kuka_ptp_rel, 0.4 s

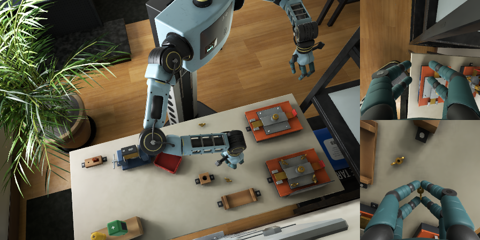R joints 35 58 -62 109 -123 77 62, 405 -249 54, 6 0 -100, -96 26 -5, 0, tips 19 -6 131, 19 8 131, -19 9 130, -19 -6 130. L joints 30 57 -39 126 -128 93 19, 430 246 182, 28 0 -96, 82 -51 24, 33, tips 19 25 131, 19 -24 131, -19 -24 131, -19 24 131. Torso joints 830. Base. Camera 483 -593 1138, -32 30 -90, 78 63 -7

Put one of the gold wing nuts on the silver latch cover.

R: PTP_REL {A1 3.77, A2 -6.50, A3 -5.72, A4 8.94, A5 -10.23, A6 2.59, A7 -12.46}
R: GRIP(0.5)
R: SET_thumb({thumb_x -0.8, thumb_y 3.0, thumb_z -2.1})
R: SET_index({index_x 0.0, index_y -4.7, index_z -3.8})
R: SET_middle({middle_x 0.0, middle_y -5.0, middle_z -2.9})
R: SET_ring({ring_x 0.0, ring_y 4.7, ring_z -2.9})
L: PTP_REL {A1 0.10, A2 -0.14, A3 -0.07, A4 -0.09, A5 -0.06, A6 0.09, A7 -0.01}
L: GRIP(33.0)
